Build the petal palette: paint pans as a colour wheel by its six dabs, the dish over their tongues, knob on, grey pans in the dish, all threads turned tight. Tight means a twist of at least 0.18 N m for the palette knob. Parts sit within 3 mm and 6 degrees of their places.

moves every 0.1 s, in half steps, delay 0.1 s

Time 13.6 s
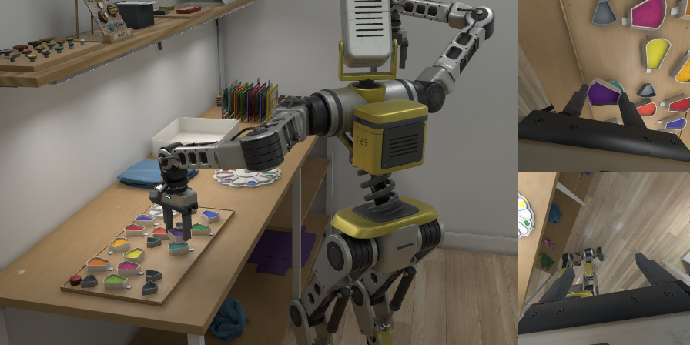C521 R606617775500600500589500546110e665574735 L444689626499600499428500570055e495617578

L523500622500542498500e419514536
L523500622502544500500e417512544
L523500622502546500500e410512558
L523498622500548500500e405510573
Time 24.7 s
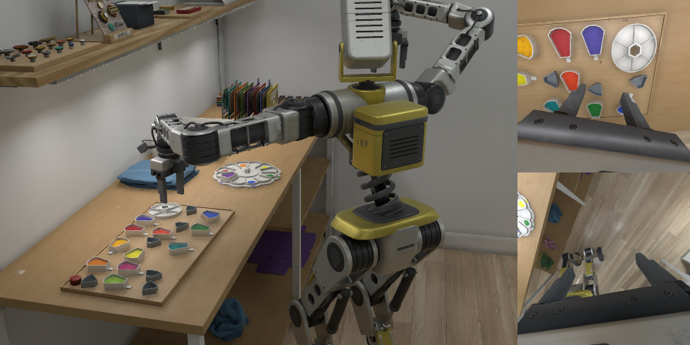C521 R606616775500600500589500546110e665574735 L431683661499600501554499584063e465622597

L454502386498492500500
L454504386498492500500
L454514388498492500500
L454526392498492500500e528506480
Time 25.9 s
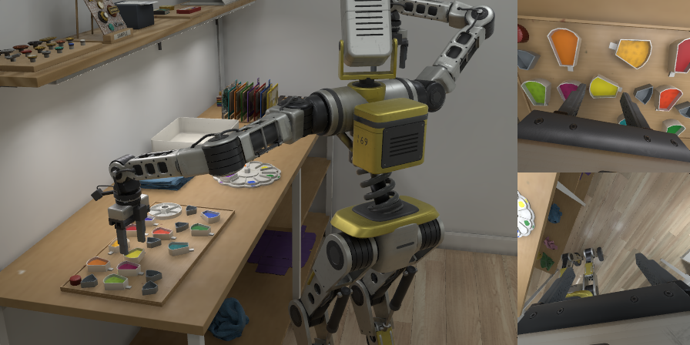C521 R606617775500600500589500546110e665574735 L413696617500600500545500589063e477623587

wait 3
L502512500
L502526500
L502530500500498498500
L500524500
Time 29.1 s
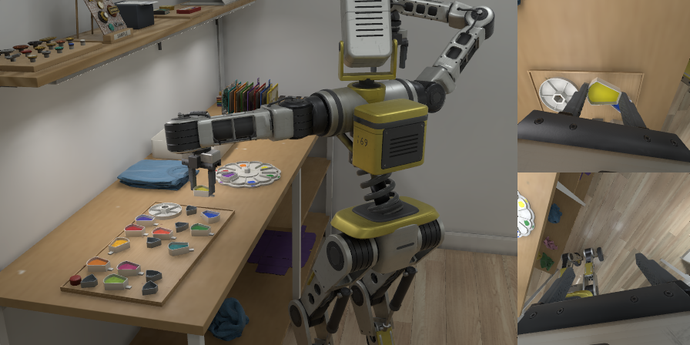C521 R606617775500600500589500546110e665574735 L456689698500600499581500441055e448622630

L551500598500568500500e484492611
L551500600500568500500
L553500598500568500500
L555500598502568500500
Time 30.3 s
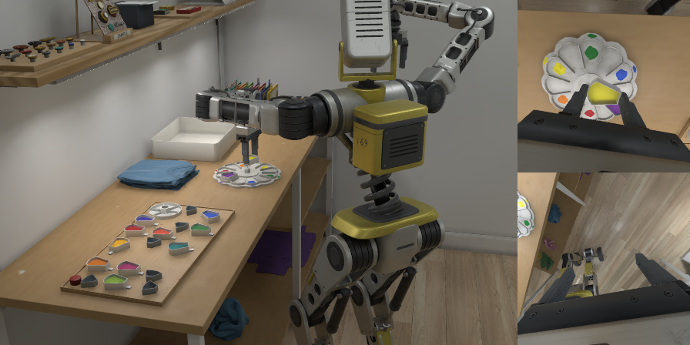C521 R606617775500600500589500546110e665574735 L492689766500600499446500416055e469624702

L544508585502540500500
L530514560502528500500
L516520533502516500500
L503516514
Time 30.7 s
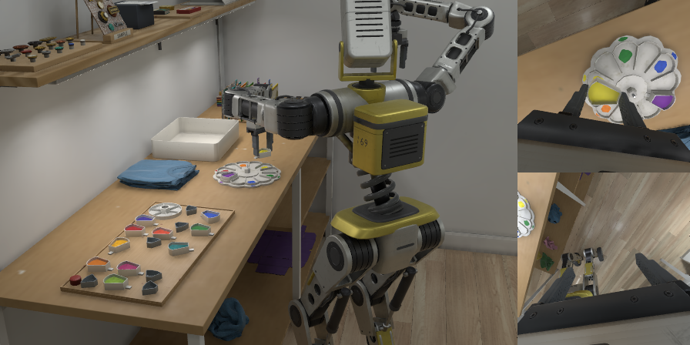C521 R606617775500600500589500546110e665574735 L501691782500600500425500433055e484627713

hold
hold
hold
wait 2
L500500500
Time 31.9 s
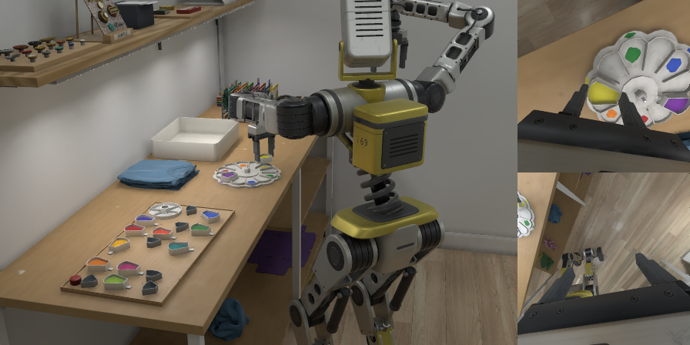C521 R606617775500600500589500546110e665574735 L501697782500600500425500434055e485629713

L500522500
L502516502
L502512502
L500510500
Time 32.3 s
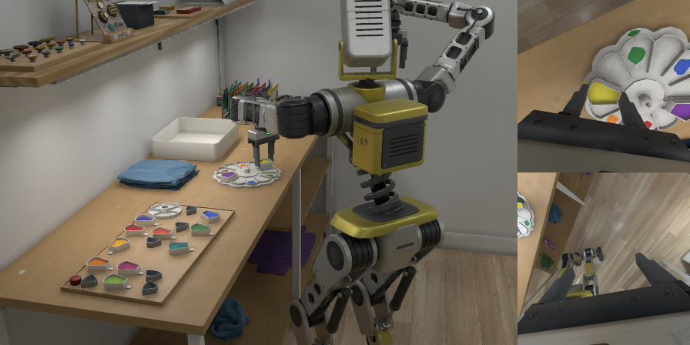C521 R606617775500600500589500546110e665574735 L501702783500600500425500434055e487632713

L500508500
hold
L500502500
hold
hold
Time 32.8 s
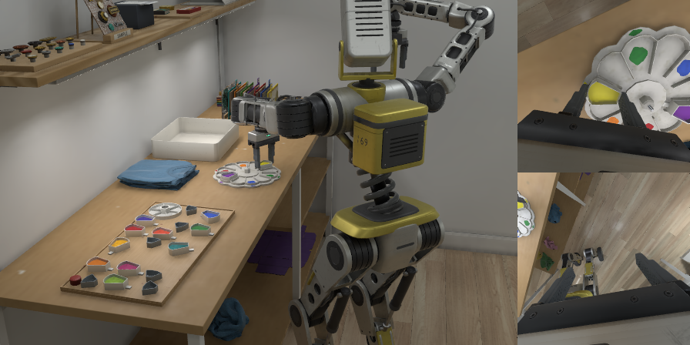C521 R606617775500600500589500546110e665574735 L501703783500600500425500434055e487632713

L500502500498500498510
L500502500498500498508
L500500500500500500500
hold
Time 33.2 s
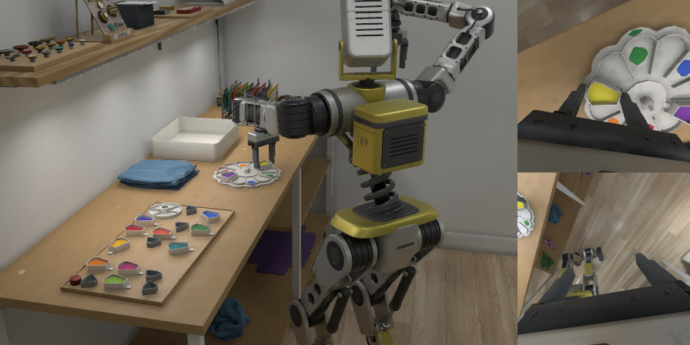C521 R606617775500600500589500546110e665574735 L501703783501600499425500434063e487633714

L498488498
L498468498500498500500
L489456479500492500500
L474458446500484500500
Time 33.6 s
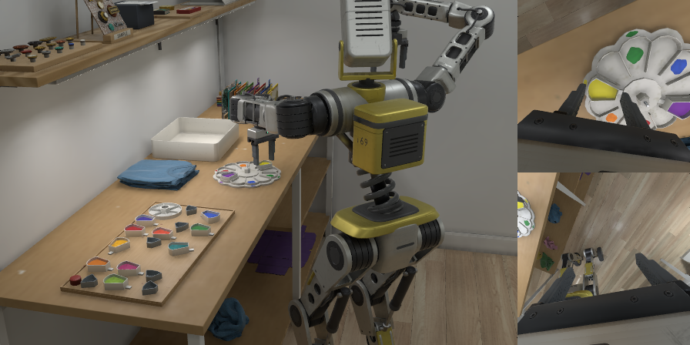C521 R606617775500600500589500546110e665574735 L500697781500600500426500432063e483629712

L458470417500478500503e401470431
L449486398500472500500e402478419
L446496388498468500500e410486409
L446500386498466498500e421490402
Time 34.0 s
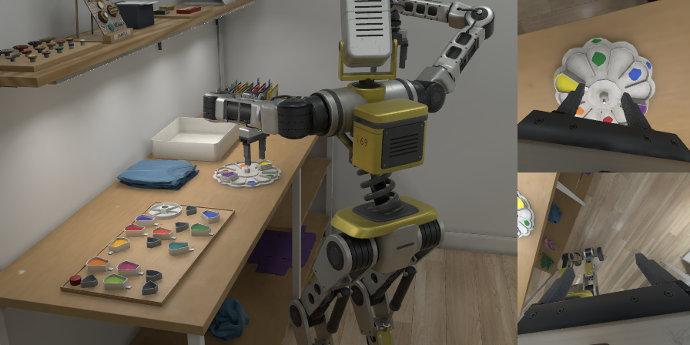C521 R606617775500600500589500546110e665574735 L490693760500600500441500419066e462624694

L446502386498466498500e433492399
L444502388498464500500
L444502388498462500500
L444502386498460500500
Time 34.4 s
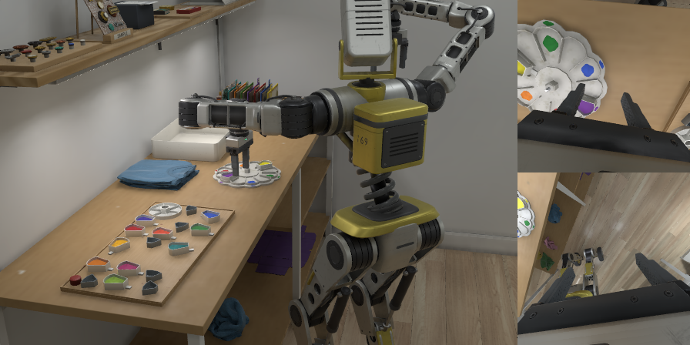C521 R606617775500600500589500546110e665574735 L478693735501600500465500406066e449623671

L444500388498458500500
L446500388498458500500
L446502388498458500500
L446502388498458500500
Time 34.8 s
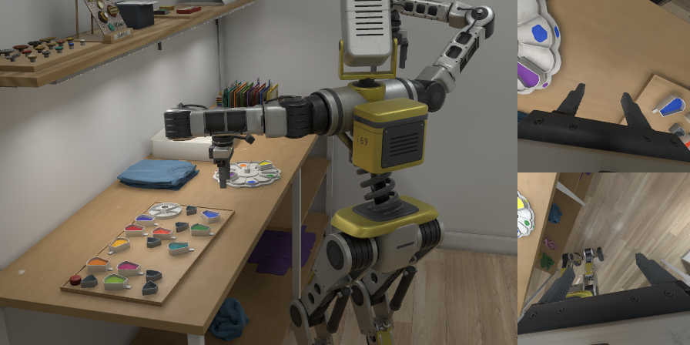C521 R606617775500600500589500546110e665574735 L468693714500600500492500400066e446623650

L446500390500458500500
L446500390500458500500
L444500390498458500500
L444500388498456500500e552498393
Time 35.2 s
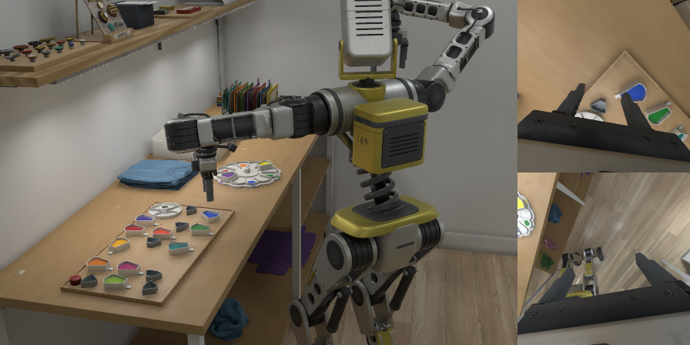C521 R606617775500600500589500546110e665574735 L454693686501600500529500404066e453621616

Re498504498 L446500388498458502500e559504398
L446500390500458502500
L446500390500458500500
L446502388498460500500
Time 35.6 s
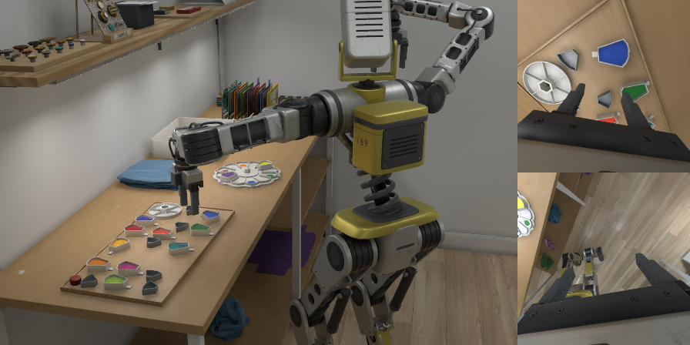C521 R606617775500600500589500546110e665574735 L442693662500600501558500418066e467621596

L446500390498460500500e556500446
L444500390500462500500e551504458
L446500390500464500500e545500465
L446500390498464500500e536500476
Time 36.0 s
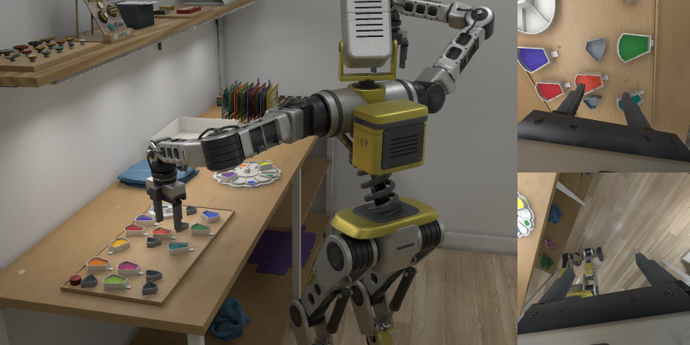C521 R606617775500600500589500546110e665574735 L432693640501600501577500436066e476621588

L446502390498466500500e525502484
L446504390500468502500e519504489
L447506394500470502500e508502495
L453510404498474500500e500504502
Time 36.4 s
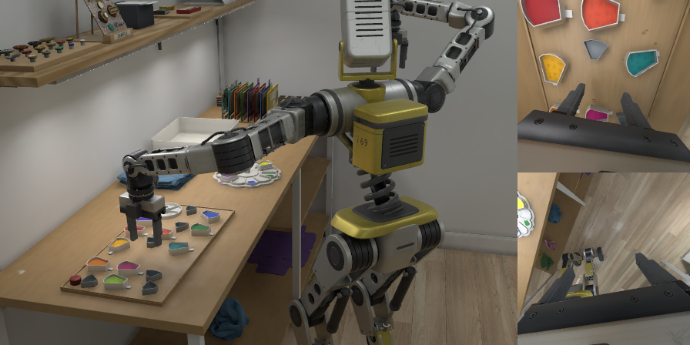C521 R606617775500600500589500546110e665574735 L419694613500600501592500460066e483621583

L461512425498482500500e492508505
L474510448500488502500
L484506471500492502500
L493502487
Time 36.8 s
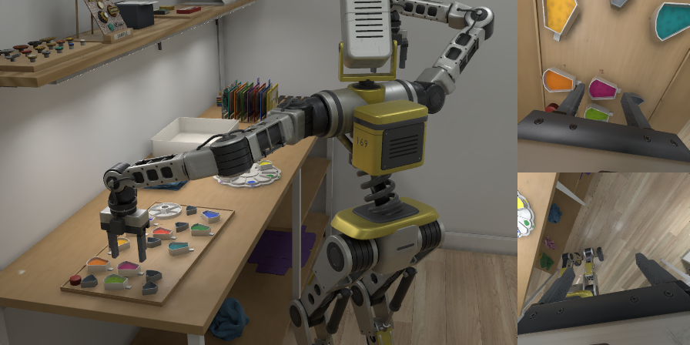C521 R606617775500600500589500546110e665574735 L413696600500600501596500470066e481623584

L496502498498500500500
hold
hold
hold
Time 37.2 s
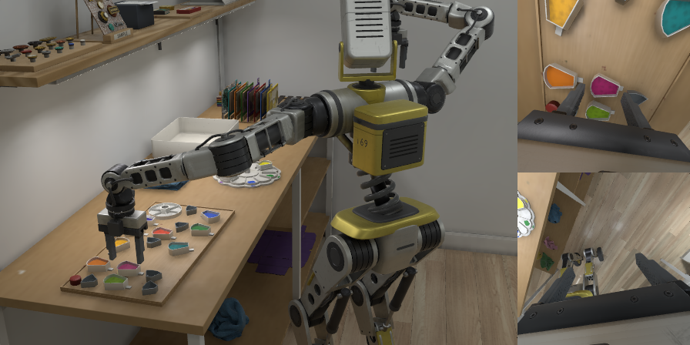C521 R606617775500600500589500546110e665574735 L413696600500600500596500470066e481623585

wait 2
L502514500500498500500
L504526500
L502528502
L500524502
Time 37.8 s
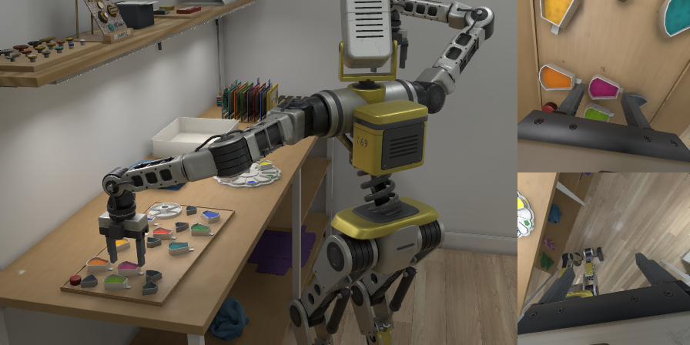C521 R606617775500600500589500546110e665574735 L413700600500600500596500471066e480624585

L500516500
L500506500500500500485
hold
hold
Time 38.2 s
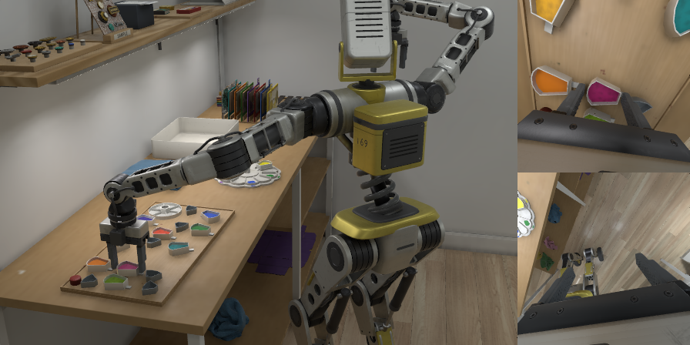C521 R606617775500600500589500546110e665574735 L413702600500600500596500471055e480624585

hold
L500496500500500500495
L500480500
L502460500
L504440506500498500500
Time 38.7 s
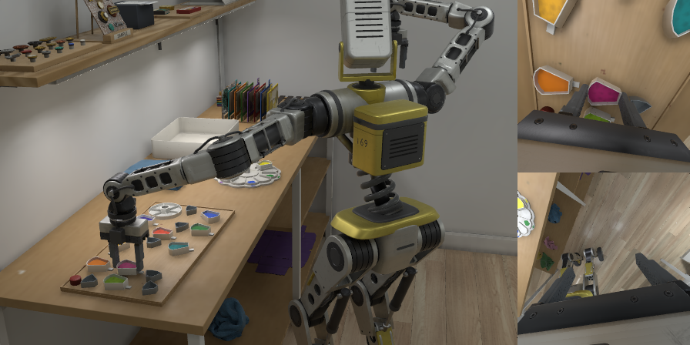C521 R606617775500600500589500546110e665574735 L413699600500600500596500471055e481623585

L507426517500496500500
L515426547500494500500e508484495
L525436578500494500500e504488498
L531460600500492500500e494494504
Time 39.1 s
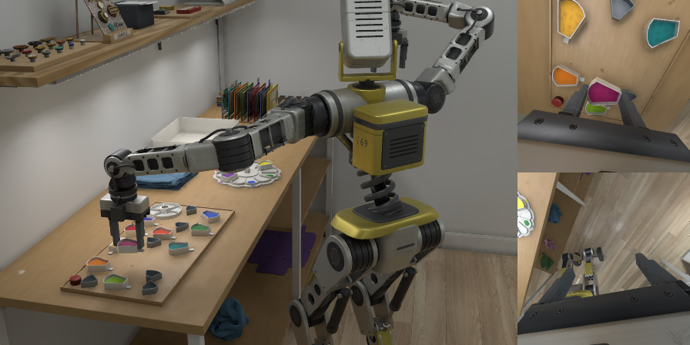C521 R606616775500600500589500546110e665574735 L415684608499600500597500475055e483619583

L536484611500492498500
L538496615502492498500
L538500617502490498500
L538502617502490500500
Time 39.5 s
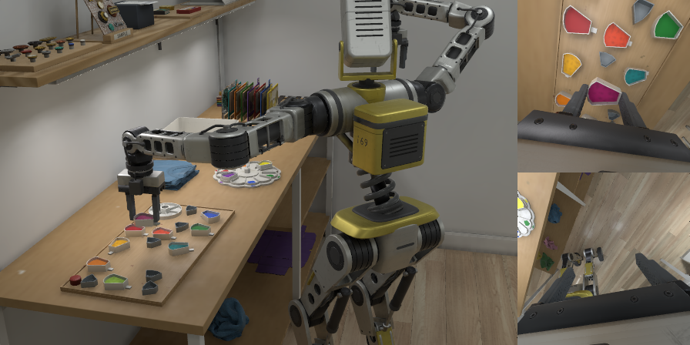C521 R606617775500600500589500546110e665574735 L423680632500600500598500481055e477618587

L538502615500490500500
L538500615500490500500
L538500615500490498500e442510556
L538500615502490498500e441514564
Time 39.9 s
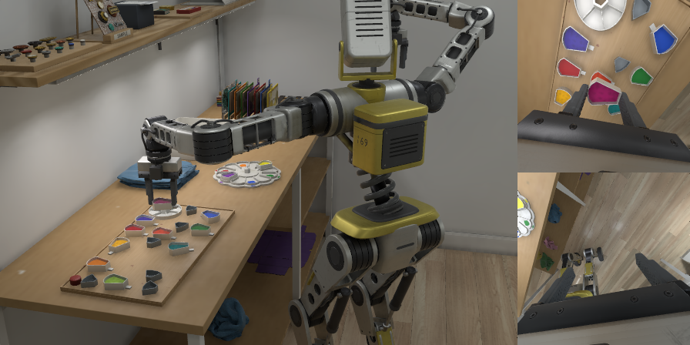C521 R606617775500600500589500546110e665574735 L430681654500600499599500487055e469618594

L536500617502488500500
L536500615500488500500
L538500615500490500500
L538498615502490500500
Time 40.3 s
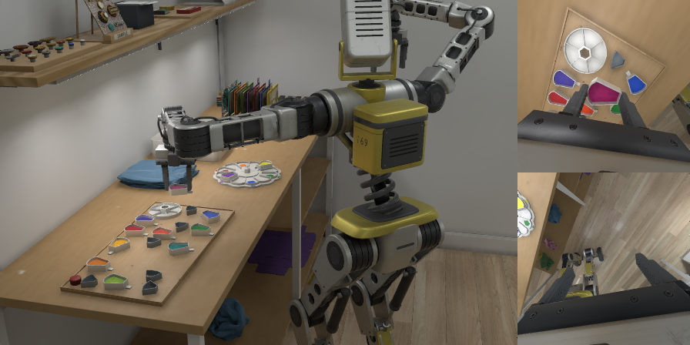C521 R606617775500600500589500546110e665574735 L439681683500600499600500496055e453620616

L538500615502488500500
L538500617500488500500
L536500617500490500500
L538500615502490500500
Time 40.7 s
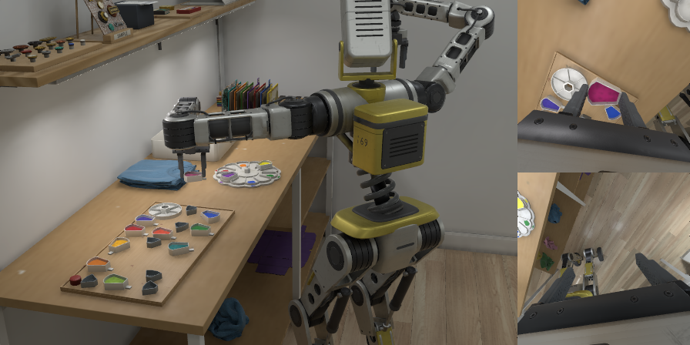C521 R606617775500600500589500546110e665574735 L447681709500600499600500504055e446622640

L538500615502490500500e500502614
L538498615502492500500e510496617
L538498617502492500500
L538500615500492500500
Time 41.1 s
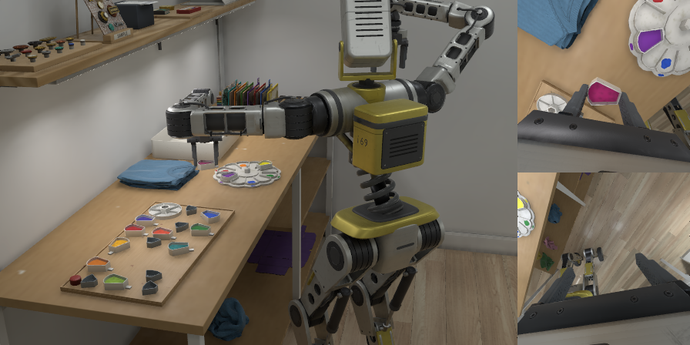C521 R606617775500600500589500546110e665574735 L455680734500600500599500512055e448623666

L536502615500492500500
L536508611502494500500
L533516599502494502500
L521532568
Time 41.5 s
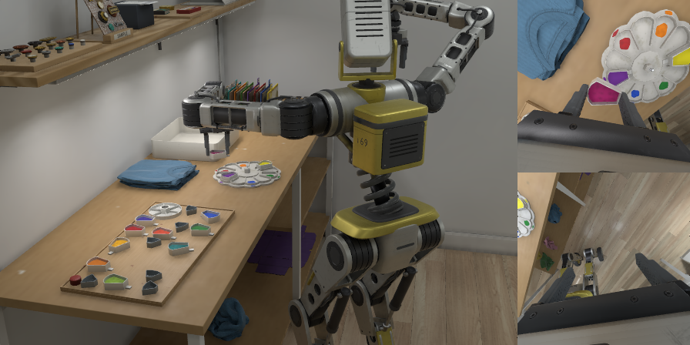C521 R606617775500600500589500546110e665574735 L463682759501600499598500517055e459624690

L510546535502498500500
L501548512
L500540502e504512504
L500522500
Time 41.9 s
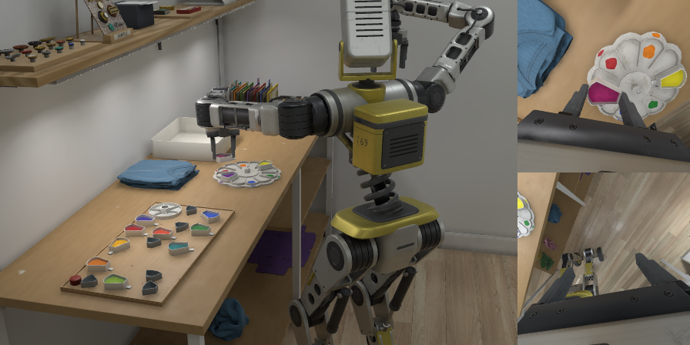C521 R606617775500600500589500546110e665574735 L466691766500600500598500519055e463629694

L498508500
hold
hold
hold
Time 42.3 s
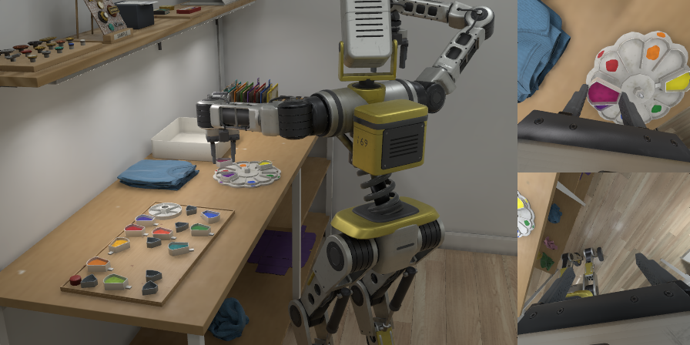C521 R606617775500600500589500546110e665574735 L465693766500600500598500519055e463629694

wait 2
L502514498
L502530498498500500500
L500534500
L500528500
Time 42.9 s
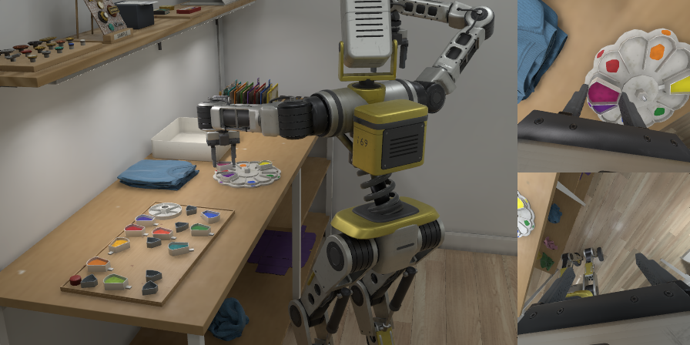C521 R606617775500600500589500546110e665574735 L466698766500600499598500519055e464631695

L500522500
L498516500
L498512500
L500510500
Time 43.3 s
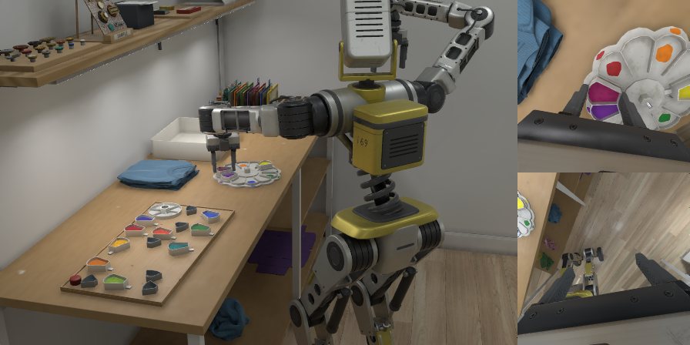C521 R606617775500600500589500546110e665574735 L465701766500600499598500519055e464633695

L500508500
L500506500
hold
hold
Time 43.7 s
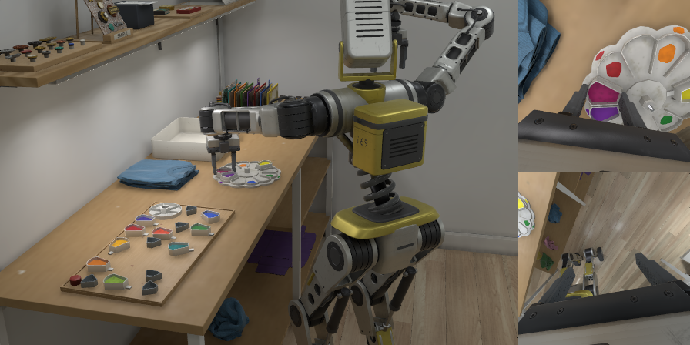C521 R606617775500600500589500546110e665574735 L466703766500600499598500519055e464634695

L500500500500500500510
L500500500500500500508
hold
L500500500
L500496500
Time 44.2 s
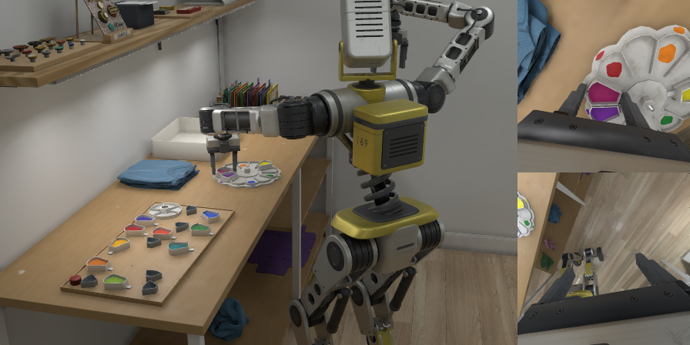C521 R606617775500600500589500546110e665574735 L466703766500600499598500519063e464634695

L500480500
L500460500
L500448500
L498442498
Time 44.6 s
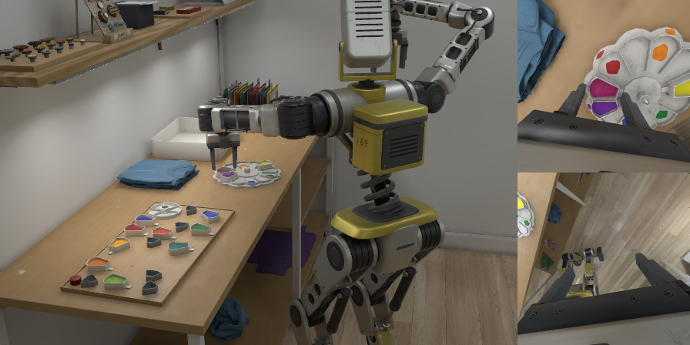C521 R606617775500600500589500546110e665574735 L466695766500600500598500519063e463631695

L497442490500502500500
L494446475500504500500e478468476
L484462439500506500500
L475478404500508500460
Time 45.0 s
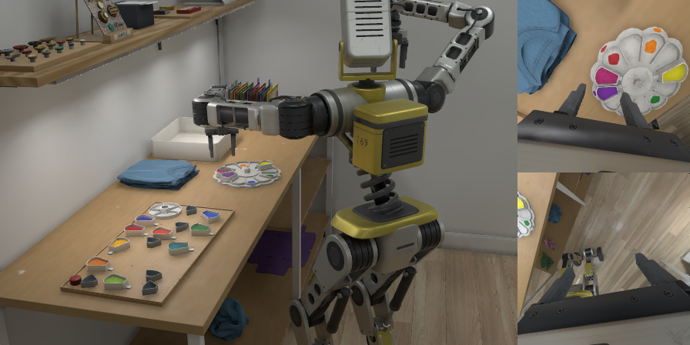C521 R606617775500600500589500546110e665574735 L465685762500600500599500517063e460626691

L468492385500510498460
L466498381500512498462
L467502379498514500500
L467502379498516500500
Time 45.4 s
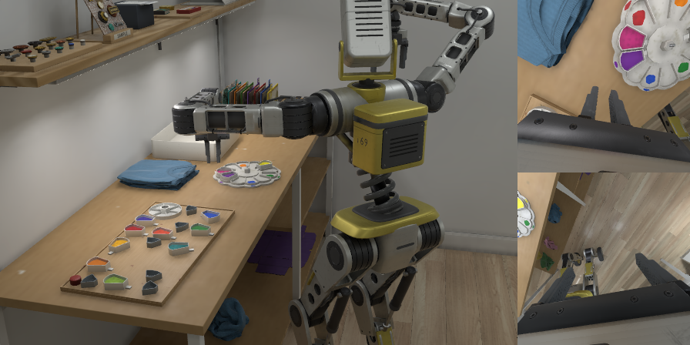C521 R606617775500600500589500546110e665574735 L457683733500600500600500507013e447624662

L467502377498516500500
L467500377500516500500
L469500379500516500500
L469502379498516498500
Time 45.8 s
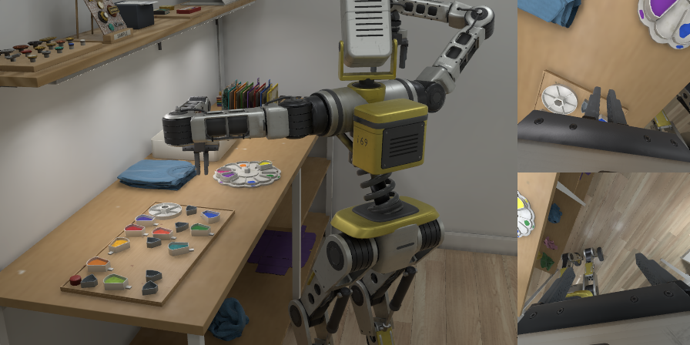C521 R606617775500600500589500546110e665574735 L450683707500600501600500495013e447623635

L467502379498516498500
L467500379498516500500
L467500379500516500500e550488393
L467502379500514500500e557492400
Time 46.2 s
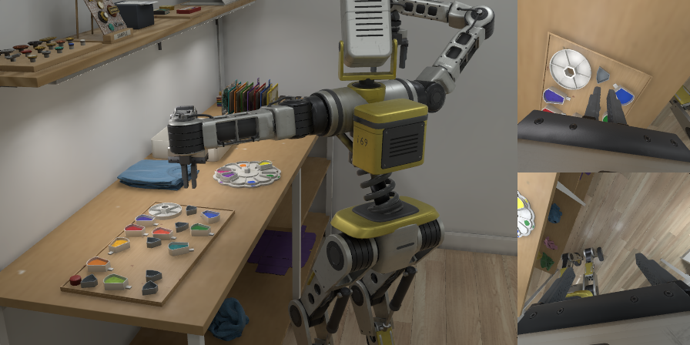C521 R606617775500600500589500546110e665574735 L443683680500600500599500483013e456620610

L468512381500514500500e565494408
L470524386498512500500
L471538398498510500500
L476546416500510502500
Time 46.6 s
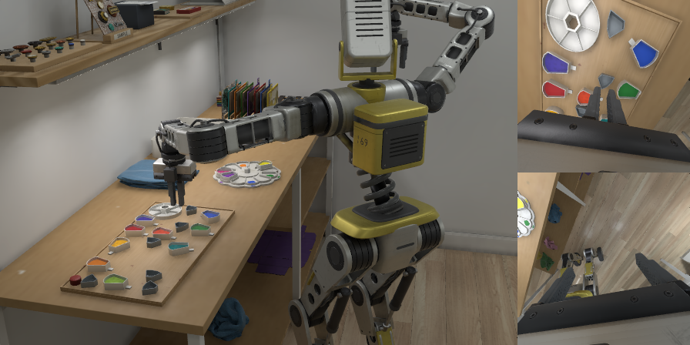C521 R606617775500600500589500546110e665574735 L436688656501600500597500474013e470618593

L484542441
L490532465498504500500
L495518484
L498506496
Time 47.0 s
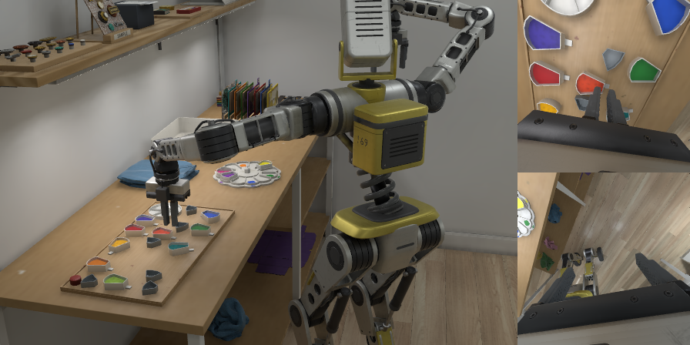C521 R606617775500600500589500546110e665574735 L434695646500600500596500471013e473617591

hold
hold
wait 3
L500514500
L500526500
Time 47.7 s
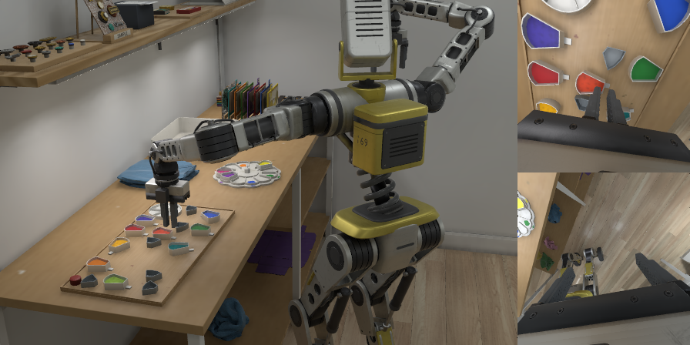C521 R606617775500600500589500546110e665574735 L434697646500600500596500471013e472617591

L498528500
L498522500
L500512500e498508502
L502506500502500500487
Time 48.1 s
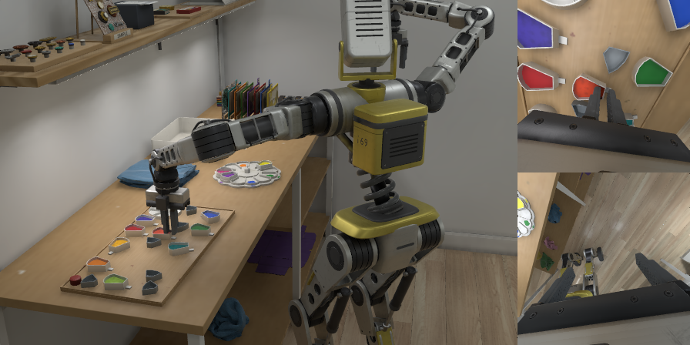C521 R606617775500600500589500546110e665574735 L434701646500600499596500471013e471617592

hold
hold
hold
L500496500
L500478500
